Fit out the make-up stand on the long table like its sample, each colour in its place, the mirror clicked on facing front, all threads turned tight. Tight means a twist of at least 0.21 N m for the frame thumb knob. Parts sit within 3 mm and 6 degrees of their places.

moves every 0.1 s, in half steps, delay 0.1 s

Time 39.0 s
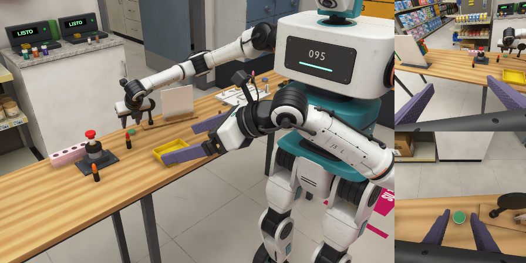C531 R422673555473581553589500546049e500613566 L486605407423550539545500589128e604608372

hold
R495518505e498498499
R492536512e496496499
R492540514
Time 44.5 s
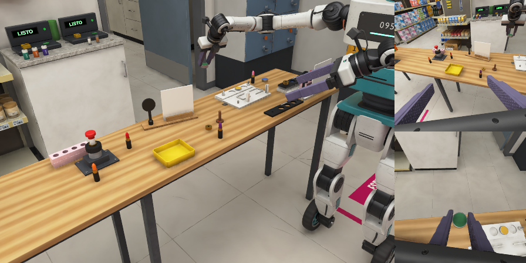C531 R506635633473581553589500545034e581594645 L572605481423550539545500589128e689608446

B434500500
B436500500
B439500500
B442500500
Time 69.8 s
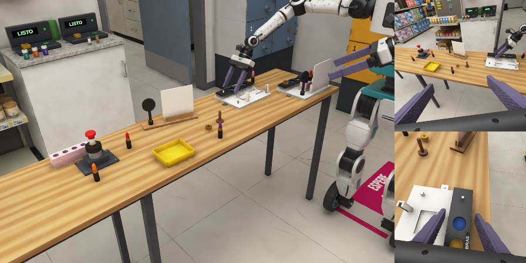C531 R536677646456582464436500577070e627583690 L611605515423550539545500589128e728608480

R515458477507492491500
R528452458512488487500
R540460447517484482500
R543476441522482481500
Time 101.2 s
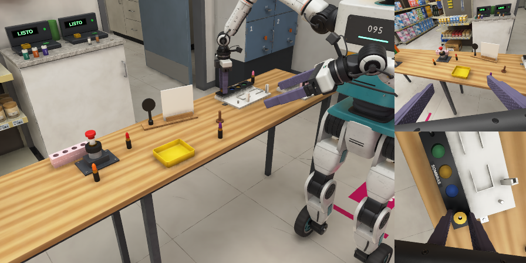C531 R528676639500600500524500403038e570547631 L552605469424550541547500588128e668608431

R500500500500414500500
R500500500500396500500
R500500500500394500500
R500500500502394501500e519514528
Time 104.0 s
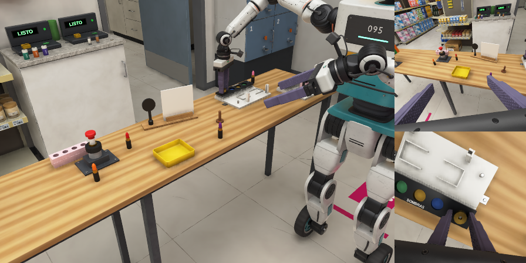C531 R528676639500600500455500411038e585561651 L552605469424550541547500588128e668608431

R500500500500480500500
hold
R500500500500500500481
hold
hold
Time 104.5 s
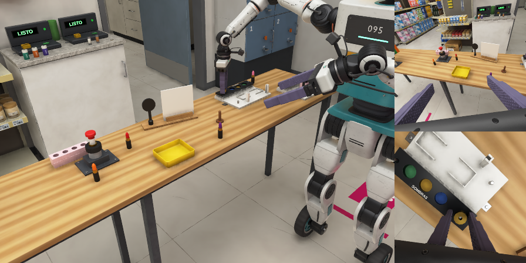C531 R528676639500600500472499404038e585561651 L552605469424550541547500588128e668608431

hold
R499500502500508500500
R500500500500546500500
R500500500500586500500
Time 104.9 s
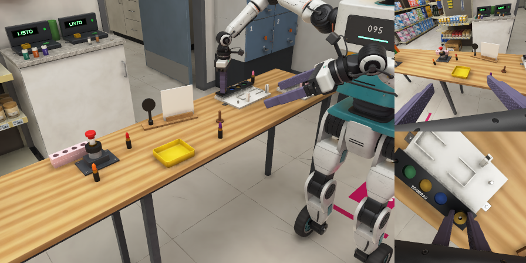C531 R528676639500600499470499405029e585561651 L552605469424550541547500588128e668608431

R499500502500604500500
R499500502500608500500
R499500502500608500500
R499500502500606500500e499496498
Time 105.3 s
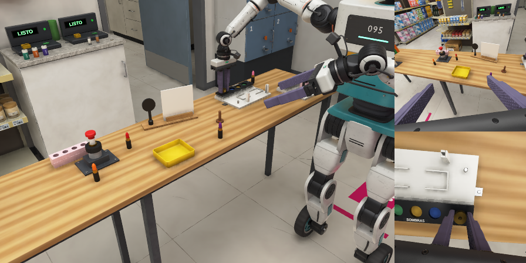C531 R528676639500600500413499450029e584560650 L552605469424550541547500588128e668608431

R499500502500606500500
R501500502500606500500
R501500502500608500500
R501500502500608500500
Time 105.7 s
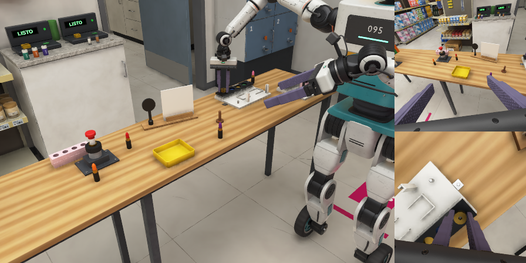C531 R528676639500600500404500529029e583559649 L552605469424550541547500588128e668608431

R501500502500606500500
R502500501500606500500
R502500501500608500500
R502500501500608500500e497494495
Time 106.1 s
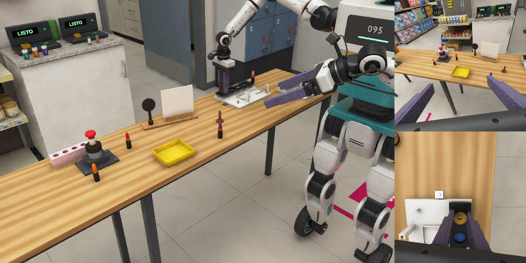C531 R528676639500600500456500590029e581557647 L552605469424550541547500588128e668608431

R502500501500606500500
R502500501500606500500
R502500501500608500500
R502500501500608500500
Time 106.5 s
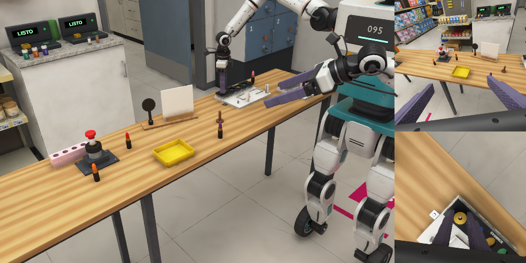C531 R528676639500600500526500597029e580555646 L552605469424550541547500588128e668608431

R502500499499606502500
R502500499499606502500
R502500499500606500500
R501500498498608499500
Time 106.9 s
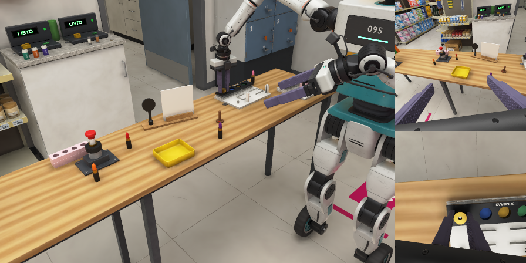C531 R528676639500600500589500546029e578552643 L552605469424550541547500588128e668608431

R501500498498608499500e489492487
R501500498500606500500
R501500498500606500500
R501500498500606500500
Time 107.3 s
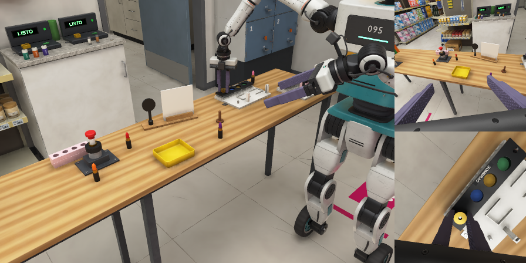C531 R528676639500600500590500457029e575550639 L552605469424550541547500588128e668608431

R501500498500606500500
R500500500500600500500
R500500500500562500500e484492475
hold
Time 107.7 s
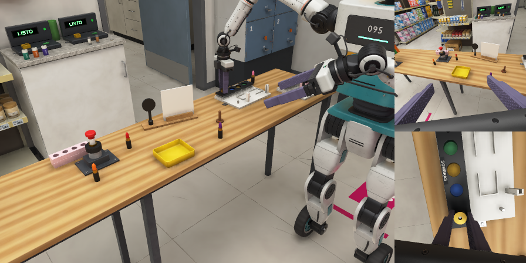C531 R528676639500600500540500408029e571547633 L552605469424550541547500588128e668608431

hold
hold
R498500499500500500510
hold
hold
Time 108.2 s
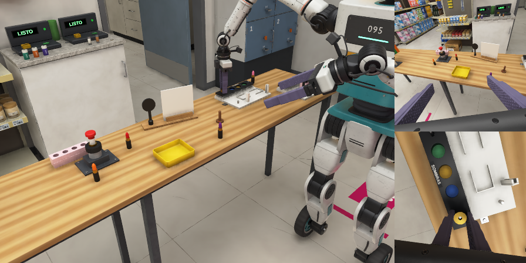C531 R528676639500600500523500403029e570547631 L552605469424550541547500588128e668608431

hold
R500500500
hold
R502500501500476500500
R500500500500436500500
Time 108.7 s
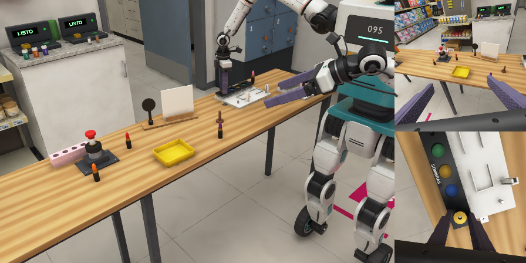C531 R528676639500600500523500403039e570547631 L552605469424550541547500588128e668608431

R500500500500410500500
R501500502500402500500
R502500501500402500500
R500500500500402500500
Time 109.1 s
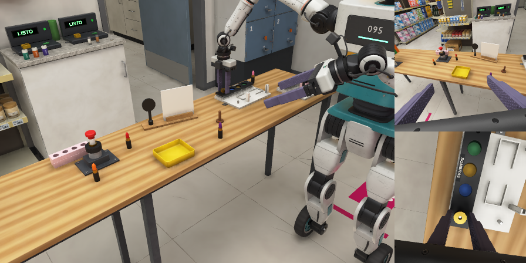C531 R528676639500600500575500433039e573548636 L552605469424550541547500588128e668608431

R500500500500402500500
R500500500500402500500
R500502500500402500500
R500500500502402501500
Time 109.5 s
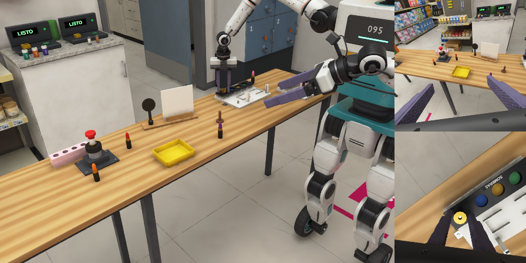C531 R528676639500600499600500503039e576551640 L552605469424550541547500588128e668608431

R500500500502402501500
R500500500500402500500
R499500502500402500500
R500500500500402500500
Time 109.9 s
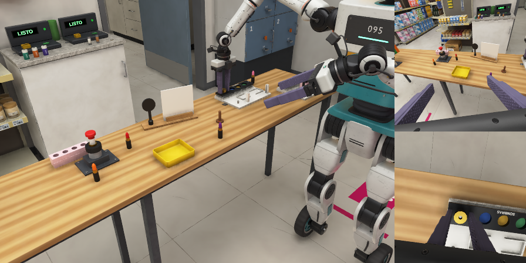C531 R528676639500600500570500571039e578553644 L552605469424550541547500588128e668608431

R500500500500402500500
R500500500500402500500
R500500500500402500500
R501500498500400500500
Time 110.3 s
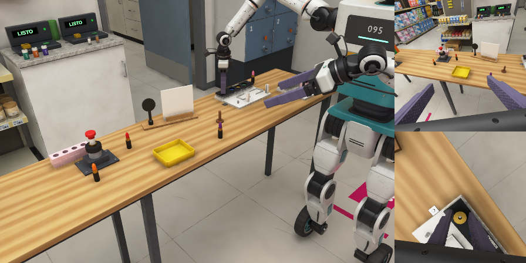C531 R528676639500600500511500599039e580555646 L552605469424550541547500588128e668608431

R500500500500400500500
R500500500500402500500
R499500502501402498500
R500500500501402498500
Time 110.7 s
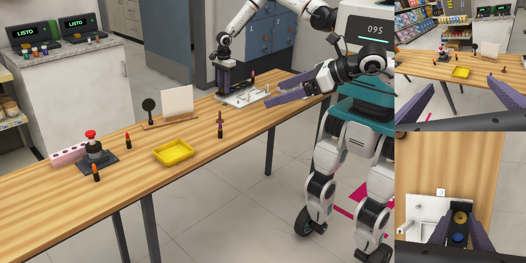C531 R528676639499600500432500574039e582557648 L552605469424550541547500588128e668608431

R500500500500424500500
R501500498500464500500
R500500500
hold
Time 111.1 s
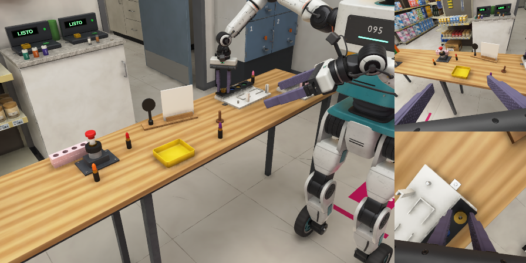C531 R528676639500600500404500528039e583558649 L552605469424550541547500588128e668608431

R500500500500502500480
R500500500
hold
hold
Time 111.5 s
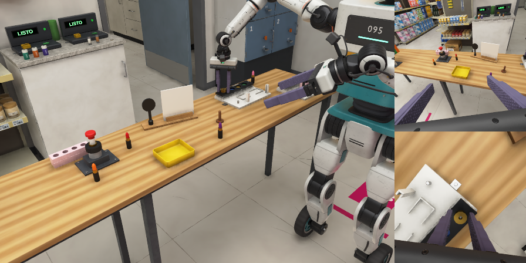C531 R528676639500600500404500529033e583558649 L552605469424550541547500588128e668608431

hold
hold
R500500500500522500500
R500500500500564500500e500500500
R500500500500592500500
